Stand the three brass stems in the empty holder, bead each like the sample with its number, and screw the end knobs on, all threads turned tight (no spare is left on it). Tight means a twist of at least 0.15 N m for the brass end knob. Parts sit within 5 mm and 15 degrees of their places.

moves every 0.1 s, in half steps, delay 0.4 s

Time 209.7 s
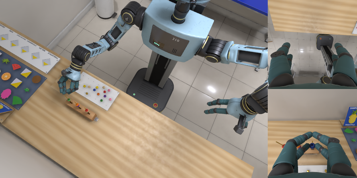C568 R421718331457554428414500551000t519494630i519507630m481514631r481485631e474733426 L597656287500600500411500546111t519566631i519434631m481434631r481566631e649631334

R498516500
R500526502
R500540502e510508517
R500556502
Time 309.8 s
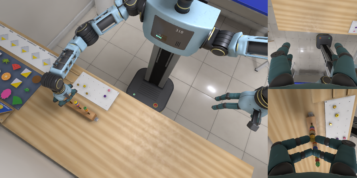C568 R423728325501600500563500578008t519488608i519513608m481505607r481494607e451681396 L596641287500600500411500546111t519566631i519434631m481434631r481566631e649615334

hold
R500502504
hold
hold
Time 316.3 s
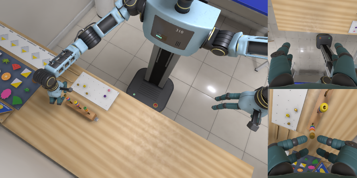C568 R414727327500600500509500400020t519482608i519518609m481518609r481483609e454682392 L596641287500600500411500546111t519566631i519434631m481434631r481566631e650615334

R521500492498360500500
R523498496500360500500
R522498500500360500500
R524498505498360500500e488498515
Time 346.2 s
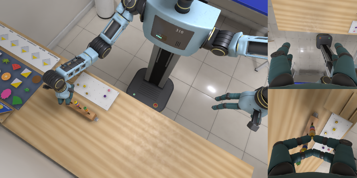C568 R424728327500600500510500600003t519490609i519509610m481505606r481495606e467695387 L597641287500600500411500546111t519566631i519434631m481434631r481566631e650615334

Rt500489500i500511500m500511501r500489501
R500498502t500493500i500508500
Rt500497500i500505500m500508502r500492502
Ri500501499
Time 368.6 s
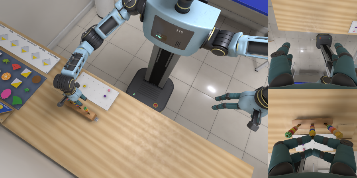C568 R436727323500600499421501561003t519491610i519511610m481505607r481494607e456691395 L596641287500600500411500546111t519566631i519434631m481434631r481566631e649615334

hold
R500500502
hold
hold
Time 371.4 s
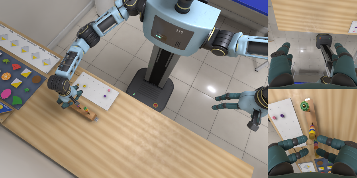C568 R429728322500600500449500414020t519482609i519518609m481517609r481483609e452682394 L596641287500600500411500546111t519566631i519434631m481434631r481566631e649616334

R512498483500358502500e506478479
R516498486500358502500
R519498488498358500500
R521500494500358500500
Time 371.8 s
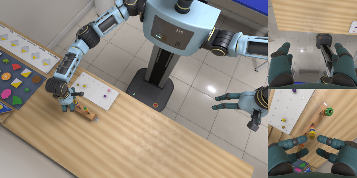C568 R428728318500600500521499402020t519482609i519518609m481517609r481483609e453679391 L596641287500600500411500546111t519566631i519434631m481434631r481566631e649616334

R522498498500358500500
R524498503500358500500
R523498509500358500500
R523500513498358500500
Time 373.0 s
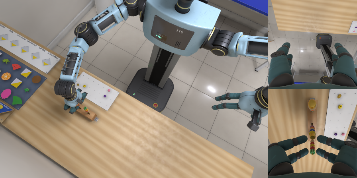C568 R437728317500600500544500590020t519482609i519518609m481517609r481483609e451677393 L597641287500600500411500546111t519566631i519434631m481434631r481566631e650615334

R500498502500502500500
R500498502500504500500t500505500i500495500m500495500r500505500
R500498502500506500500t500505500i500495500m500495500r500505500
R500498502500510500500t500505500i500495500m500495500r500505500
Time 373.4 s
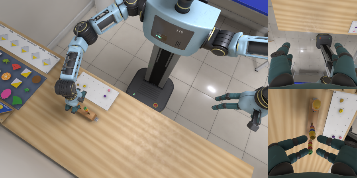C568 R437728318500600500537500593020t519482609i519518609m481517609r481483609e450676394 L596641287500600500411500546111t519566631i519434631m481434631r481566631e650615334

R500498500500516500500t500505500i500495500m500495500r500505500
R498500498500536500500t500501500i500499500m500495500r500505500
R495500493500562500500t500501499i500499499m500499499r500501499
R491500491500594500500t500503497i500495496m500497497r500503497
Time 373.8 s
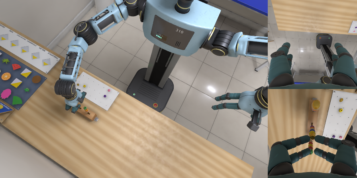C568 R437728318500600500540500592007t519489609i519512609m481511609r481489609e451675393 L596641287500600500411500546111t519566631i519434631m481434631r481566631e650615334

R487500489500620500500
R483500490500634500500t500504498i500494497
R481500494500640500500m500497498r500503498
R478500500500642500500i500493496m500496498r500504498
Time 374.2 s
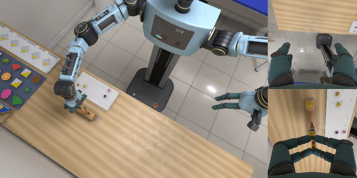C568 R436727316500600500567500574003t519491609i519510609m481507609r481493609e452676392 L597641287500600500411500546111t519566631i519434631m481434631r481566631e650615334

R477500504500642500500t500505497i500493495m500496497r500504497
R479500510500642500500
R480500514500642500500t500506496i500491494m500495496r500505496e498502504
R484500518500642500500
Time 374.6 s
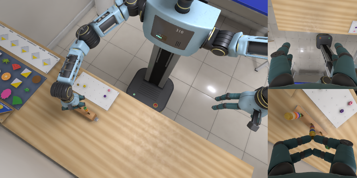C568 R434727315500600500599500513003t519491609i519510610m481506608r481494608e454676389 L597641287500600500411500546111t519566631i519434631m481434631r481566631e650615334

R486500521500642500500i500490493m500494496r500506496
R489500523500642500500
R495500526500642500500t500507495i500489492m500493495r500507495
R501500526500642500500
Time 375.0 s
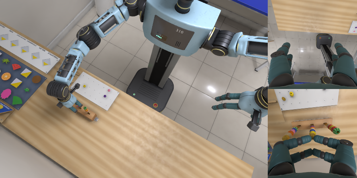C568 R430727316501600500568499427003t519491609i519510610m481506607r481494607e454677389 L597641287500600500411500546111t519566631i519434631m481434631r481566631e649615334

R505500527502642500500t500508494i500488491m500492494r500508494
R510500523502642500500e498518516
R514500522500644500500e498518516
R518500518500644500500
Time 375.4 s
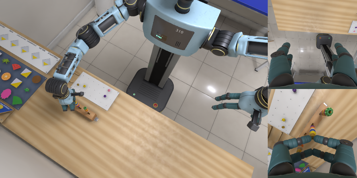C568 R428727320500600499490499400003t519491609i519510610m481505607r481494607e453680393 L597641287500600500411500546111t519566631i519434631m481434631r481566631e649615334

R521500514500642500500
R523500511500642498500
R524500505500642500500
R524500501500642500500
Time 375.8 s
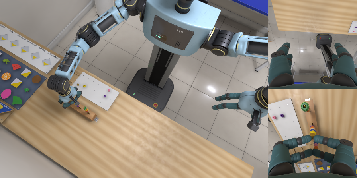C568 R430727323500600500419500442003t519491609i519510610m481505607r481494607e452684396 L596641287500600500411500546111t519566631i519434631m481434631r481566631e650615334

R523500494500642500500
R521500490500642498500e520514480
R518500486500642498500
R514500485500642498500
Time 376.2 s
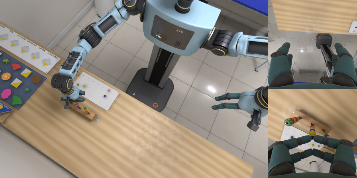C568 R434728324500600500402500522003t519491609i519510610m481505607r481494607e454688397 L596641287500600500411500546111t519566631i519434631m481434631r481566631e650615334

R510500483502634500500
R507500489502596500500
hold
R502500500500516500500
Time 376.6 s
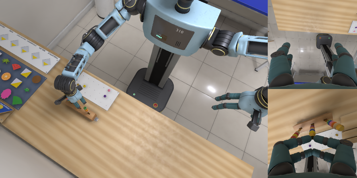C568 R437728322500600499443501582003t519491609i519510610m481505607r481494607e457690394 L597641287500600500411500546111t519566631i519434631m481434631r481566631e650615334

hold
hold
hold
hold
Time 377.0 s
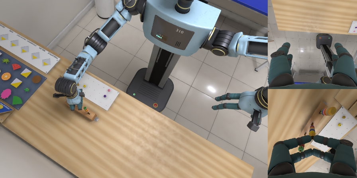C568 R438728320500600500491500600003t519491609i519510610m481505607r481494607e461692390 L597641287500600500411500546111t519566631i519434631m481434631r481566631e649615334

R500500504500498500500t500504497i500493495m500496497r500504497
R500500504500496500500t500499500i500499500m500501500r500501500
R500500504500492500500t500498500i500502500m500502500r500498500
R499500506500484500500t500495500i500505500m500504500r500496500
R499500508498462500500t500491500i500510500m500509500r500490500
R499500512498436500500m500509501r500491501
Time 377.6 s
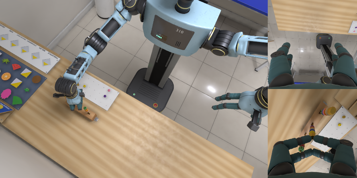C568 R438728320500600500491500600003t519491609i519510610m481506607r481494607e461692390 L597641287500600500411500546111t519566631i519434631m481434631r481566631e650615334

R494498517498404500500t500496499i500504499r500493501
R490498521500380500500m500504501r500496501e474484521
R486498519500366500500t500501500i500499500e472480521
R482498516500360500500i500499500e474476517
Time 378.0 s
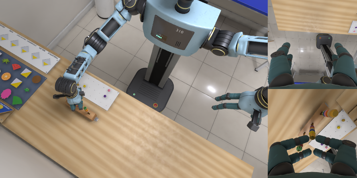C568 R438728321500600500472500596019t519483609i519518610m481513608r481487608e460692392 L597641287500600500411500546111t519566631i519434631m481434631r481566631e650615334

R479498512500358500500
R477498508498358500500
R477500504500358500500
R478498498500358500500
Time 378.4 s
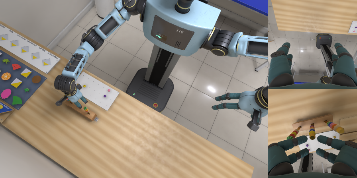C568 R435728323500600500414500551019t519482609i519518609m481517609r481483609e455689396 L597641287500600500411500546111t519566631i519434631m481434631r481566631e649615334

R481498494500358500500
R483498488498358500500
R485500486498358500500
R490498483500358500500
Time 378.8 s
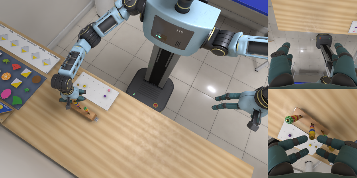C568 R431728324500600500405500469019t519483609i519518609m481517609r481483609e453685397 L596641287500600500411500546111t519566631i519434631m481434631r481566631e650615334

R494498481500358500500
R498498480500358500500
R504498478498356500500
R508498481498356502500
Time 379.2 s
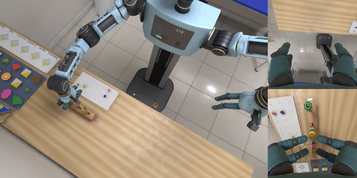C568 R429728321500600500460500409019t519483609i519518609m481517609r481483609e452681394 L596641287500600500411500546111t519566631i519434631m481434631r481566631e650615334

R512498483498358502500
R516498486500358502500e504480482
R519498490500358500500
R521498494500358500500
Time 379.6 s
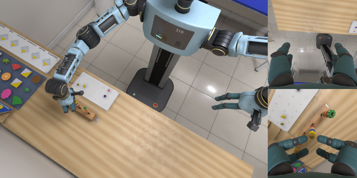C568 R429728317501600500542500409019t519483609i519518609m481517609r481483609e454678390 L596641287500600500411500546111t519566631i519434631m481434631r481566631e650615334

R524498499500358500500
R524498505500358500500
R523498509500358500500
R521500512500358500500
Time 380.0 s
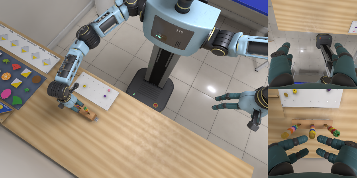C568 R431728315500600500592500461019t519483609i519518609m481517609r481483609e454676388 L597641287500600500411500546111t519566631i519434631m481434631r481566631e650615334

R518500516500358500500
R514500520498366500500
R510498517500404498500
R505498511500450498500
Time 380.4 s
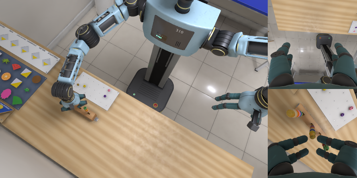C568 R435728315500600500590500544019t519483609i519518609m481517609r481483609e453676390 L597641287500600500411500546111t519566631i519434631m481434631r481566631e649615334

hold
hold
hold
Rt500505500i500495500m500495500r500505500
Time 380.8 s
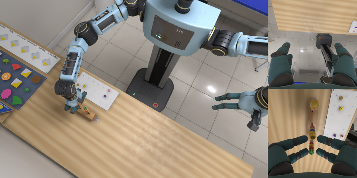C568 R437728318500600500538500592019t519483609i519518609m481517609r481483609e451676393 L596641287500600500411500546111t519566631i519434631m481434631r481566631e649615334

R502500504500502500500
R502500502500504500500t500505500i500495500
R500500502500506500500t500505500i500495500m500495500r500505500
R500498500500510500500t500505500i500495500m500495500r500505500
R500498500500516502500t500505500i500495500
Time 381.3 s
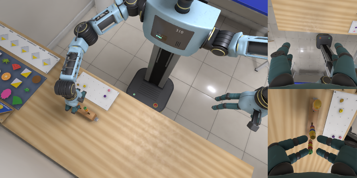C568 R437728317500600500537500593015t519485609i519516609m481515609r481485609e451676393 L597641287500600500411500546111t519566631i519434631m481434631r481566631e649615334

R498500498500536502500t500500499i500501500m500495501r500505501
R495500493500562500500t500499499i500501499m500495500r500505500
R491500491500594500500t500502498i500497498m500499499r500501499e512496483
R487500489498620500500t500504498i500494497m500498497r500502497e511494477
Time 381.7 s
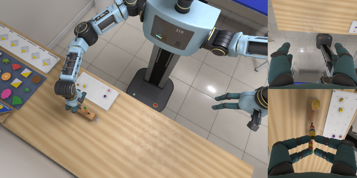C568 R437728317501600500541500591004t519491610i519511609m481510609r481490609e451676393 L597641287500600500411500546111t519566631i519434631m481434631r481566631e649615334

R481500492500636500500
R478500496500640500500i500494497
R478500500500642500500t500504498m500497498r500503498
R477500504500642500500t500505498i500493496m500497498r500503498
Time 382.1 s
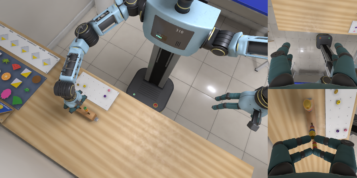C568 R436728316500600500573500568004t519491609i519511609m481507609r481493609e452676391 L597641287500600500411500546111t519566631i519434631m481434631r481566631e649615334

R479500508500642500500t500505497i500492495m500496497r500504497
R480500514500642500500
R484500518500642502500t500506496i500491494m500495496r500505496
R488500521500642502500
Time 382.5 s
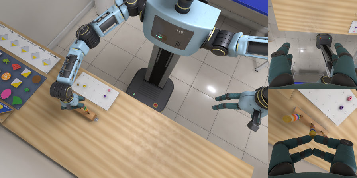C568 R433728315500600500600500492004t519491609i519511609m481506608r481494608e454676388 L597641287500600500411500546111t519566631i519434631m481434631r481566631e649615334

R491500523500642500500i500490493m500494496r500506496e492510517
R495500526500642500500t500507495i500489492m500494495r500506495
R499500526500642500500
R503500526500642500500i500488491m500493495r500507495
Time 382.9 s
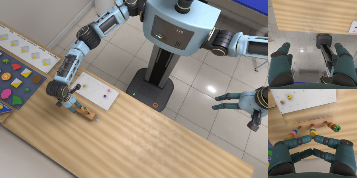C568 R429728316500600500560500420003t519491609i519511610m481506607r481494607e454678390 L597641287500600500411500546111t519566631i519434631m481434631r481566631e649615334

R510500523500642500500t500508495m500493495r500507495
R514500522500642500500
R518500518500642500500
R521500514500644500500e505522509
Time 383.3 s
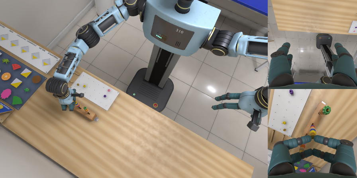C568 R428728320500600500490500400003t519491609i519511610m481506607r481494607e452680393 L597641287500600500411500546111t519566631i519434631m481434631r481566631e649615334

R523500509500644500500e508520503
R524500505500642498500e510518497
R524500501500642498500
R521500496500642500500
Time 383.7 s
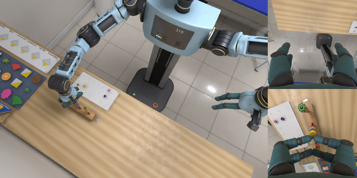C568 R430728323500600500419500441003t519491610i519511610m481505607r481495607e452684396 L597641287500600500411500546111t519566631i519434631m481434631r481566631e649615334

R521500490500642500500
R518500486500642500500
R514500483500642500500
R510500483502636500500
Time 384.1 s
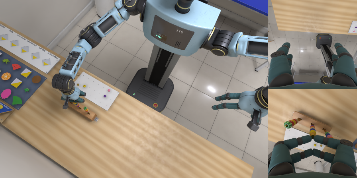C568 R434728324500600500405501532003t519491610i519511610m481505607r481495607e455689396 L596641287500600500411500546111t519566631i519434631m481434631r481566631e649615334

R507500489500596500500
R505500494500550500500
hold
hold
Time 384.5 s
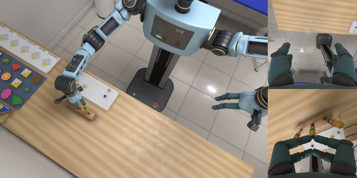C568 R437728321500600500461500592003t519491610i519511610m481505607r481495607e459692392 L597641287500600500411500546111t519566631i519434631m481434631r481566631e649615334

hold
R500500504500498500500t500506496i500490493m500495496r500505496
R500500504500494500500t500502499i500497498m500498499r500502499
R500500504500490500500t500499500i500501500m500501500r500499500
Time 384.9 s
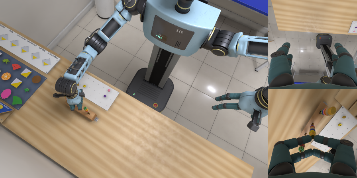C568 R438728320500600500492500600003t519491610i519511610m481505607r481495607e461692390 L597641287500600500411500546111t519566631i519434631m481434631r481566631e649615334

R499500506500482500500t500496500i500504500m500503500r500497500e492492503
R499500508500462500500t500494500i500506500m500505500r500495500
R497500512500438500500t500490500i500509500m500509501r500491501
R494500517500408500500t500494499i500504499m500509501r500491501
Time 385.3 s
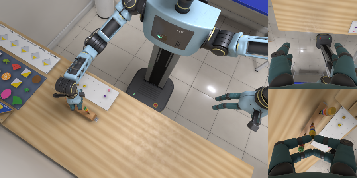C568 R438728320500600500489500599004t519491610i519511610m481506607r481494607e461692391 L597641287500600500411500546111t519566631i519434631m481434631r481566631e649615334

R490498519500384500500r500493501
R486498521500370500500m500504501
R482498516500364498500
R481500512500364498500
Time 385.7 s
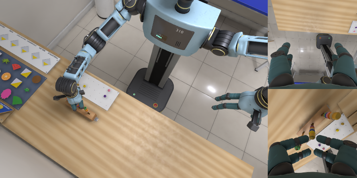C568 R437728321500600500465500594018t519483610i519517610m481512608r481488608e459691392 L596641287500600500411500546111t519566631i519434631m481434631r481566631e650615334

R479500508500364500500
R479498504498362500500
R478498500498362500500
R479498494500362500500e491470493
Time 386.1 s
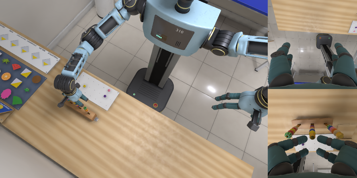C568 R435728324500600500410500544020t519482609i519518609m481517609r481483608e456690396 L597641287500600500411500546111t519566631i519434631m481434631r481566631e650615334

R481498492500364500500e493470487
R485498488500364500500e496470481
R490498485500364500500
R494498481498362500500
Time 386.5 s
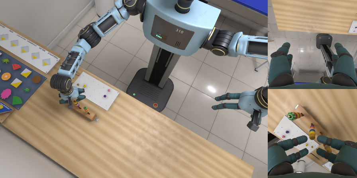C568 R431728323500600500411500455020t519482609i519518609m481518609r481482609e453685396 L596641287500600500411500546111t519566631i519434631m481434631r481566631e650615334

R496498479498362500500
R500498480500362500500
R506498481500364502500
R510498483500364502500
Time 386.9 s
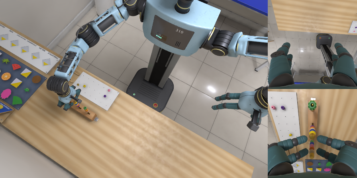C568 R429728321500600500462500408020t519482609i519518609m481518609r481482609e452681394 L596641287500600500411500546111t519566631i519434631m481434631r481566631e649615334

R514498485498364500500
R517498488500362500500
R519498492500362500500
R521500496500362500500
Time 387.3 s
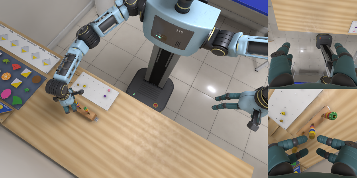C568 R429728317500600500541500409020t519482609i519518609m481518609r481482609e453678390 L596641287500600500411500546111t519566631i519434631m481434631r481566631e649615334

R522500500498364500500e494492503
R524498505498364500500
R523498509498364500500
R521498512500362500500
